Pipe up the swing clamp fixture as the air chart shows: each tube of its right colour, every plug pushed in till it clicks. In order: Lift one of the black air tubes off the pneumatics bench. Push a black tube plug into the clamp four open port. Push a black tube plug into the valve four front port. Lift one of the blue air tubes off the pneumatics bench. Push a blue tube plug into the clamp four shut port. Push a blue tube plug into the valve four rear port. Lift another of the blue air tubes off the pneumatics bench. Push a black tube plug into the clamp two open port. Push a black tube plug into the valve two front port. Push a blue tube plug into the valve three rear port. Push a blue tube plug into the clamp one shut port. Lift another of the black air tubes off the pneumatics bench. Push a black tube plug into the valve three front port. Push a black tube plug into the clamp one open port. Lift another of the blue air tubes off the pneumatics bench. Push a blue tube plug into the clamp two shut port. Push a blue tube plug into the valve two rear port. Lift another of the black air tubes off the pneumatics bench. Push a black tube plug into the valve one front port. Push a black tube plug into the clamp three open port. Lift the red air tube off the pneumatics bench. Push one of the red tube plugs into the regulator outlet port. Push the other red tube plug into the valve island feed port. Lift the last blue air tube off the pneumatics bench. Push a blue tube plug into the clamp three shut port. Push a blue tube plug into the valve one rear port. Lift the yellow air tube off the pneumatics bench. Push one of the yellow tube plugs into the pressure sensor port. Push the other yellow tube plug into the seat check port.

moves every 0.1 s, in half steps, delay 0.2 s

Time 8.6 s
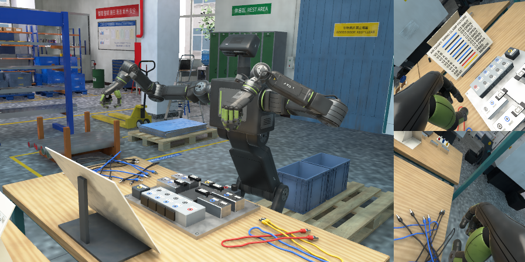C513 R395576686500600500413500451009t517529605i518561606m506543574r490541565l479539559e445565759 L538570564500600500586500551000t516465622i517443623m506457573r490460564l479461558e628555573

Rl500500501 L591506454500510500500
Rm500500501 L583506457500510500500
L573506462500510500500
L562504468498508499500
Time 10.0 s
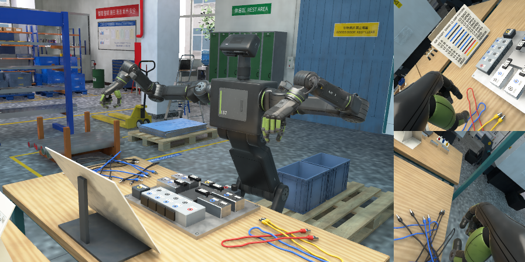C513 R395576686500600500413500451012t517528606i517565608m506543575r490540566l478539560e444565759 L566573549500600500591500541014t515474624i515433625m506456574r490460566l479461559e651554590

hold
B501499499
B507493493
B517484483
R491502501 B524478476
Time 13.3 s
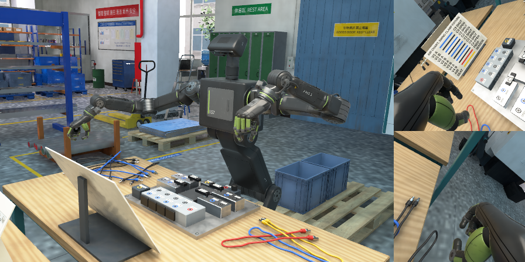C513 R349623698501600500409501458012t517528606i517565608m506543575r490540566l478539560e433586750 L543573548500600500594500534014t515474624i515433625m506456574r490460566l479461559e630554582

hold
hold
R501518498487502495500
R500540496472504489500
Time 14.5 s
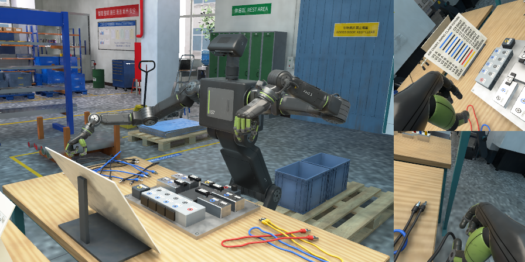C513 R349646692516591462408500461012t517528606i517565608m506543575r490540566l478539560e435597741 L543573548500600500594500534014t515474624i515433625m506456574r490460566l479461559e630554582

R504514495
hold
hold
hold
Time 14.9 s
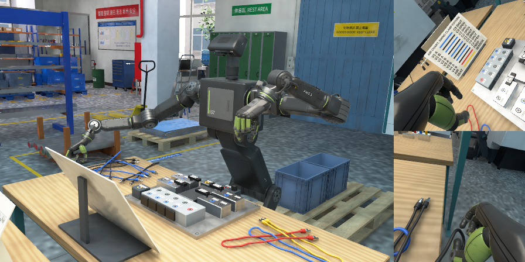C513 R349651690516591461408500462012t517528606i517565608m506543575r490540566l478539560e436598739 L543573548500600500594500534014t515474624i515433625m506456574r490460566l479461559e630554582

R501496503t500505500i501495500
R501494503
R501494503i501495500
Rt500502500i500495500
Ri500495500
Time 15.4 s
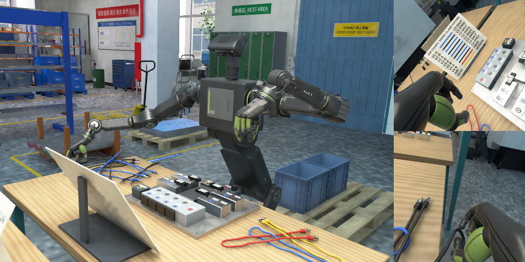C513 R349650691516591461408500462005t517532606i518561608m506543574r490540566l478539560e436598739 L543573548500600500594500534014t515474624i515433625m506456574r490460566l479461559e630554582

Rt500502500i500495500
Rt500503500i501495500
Rt500504500i501494499
Ri501494499
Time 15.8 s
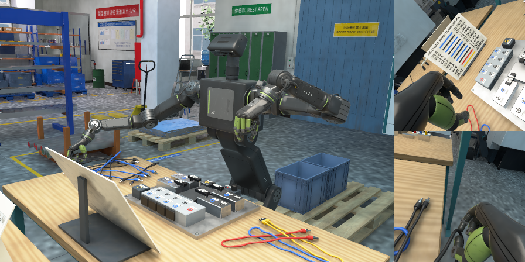C513 R349650691516591461408500462000t517534606i518556608m506543574r490540566l478539560e436598739 L543573548500600500594500534014t515474624i515433625m506456574r490460566l479461559e630554582

Rt500504499i501494498
Rt500500499i500498498
Rt501504498i501495497m500500499r500500499l501500499
Rt500507496i501493495m500500497r500500497l501500497
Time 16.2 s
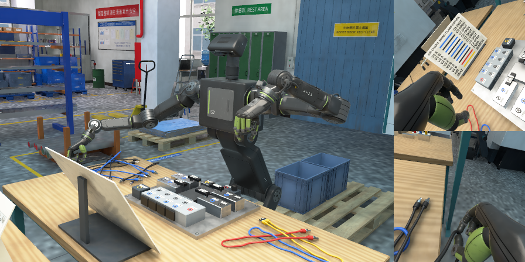C513 R349650691516591461408500462000t518535607i519553609m506543574r490540566l478539560e436598739 L543573548500600500594500534014t515474624i515433625m506456574r490460566l479461559e630554582

Rt501508496i502492495
Rm500500497r500500497l501500497
Rm500500497r500500497
Rm500500497r500500497l500500498
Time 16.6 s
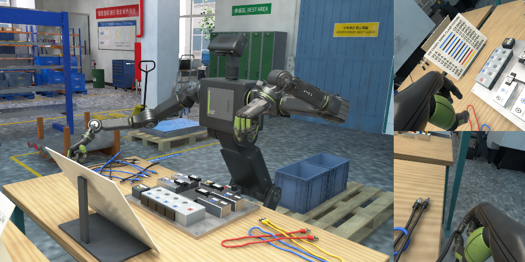C513 R349650691516591461408500462000t518536606i521553608m506543572r490540563l479539557e436598739 L543573548500600500594500534014t515474624i515433625m506456574r490460566l479461559e630554582

Rm500500497r500500497l500500498
Ri498493496m500500497r500500497l500500498
Rm500500497l500501498
Rm500500497r500501498l500501498
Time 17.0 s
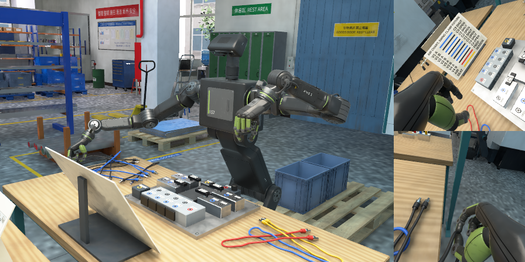C513 R349650691516591461408500462000t518536606i522552608m506543568r490540560l479539554e436598739 L543573548500600500594500534014t515474624i515433625m506456574r490460566l479461559e630554582

Rm500500497
Rm500501498r500501498l500501499
R502494501r499501499l500501499
R504478501m500501499r499501499
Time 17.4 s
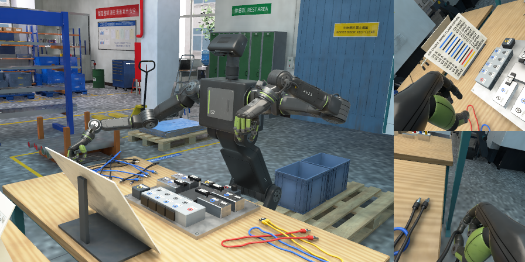C513 R349650691516591461408500462000t518536606i519552608m506543564r490541558l479540552e436598739 L543573548500600500594500534014t515474624i515433625m506456574r490460566l479461559e630554582

R508460501r500501499
R522444498r500502499
R540434492
R556426488
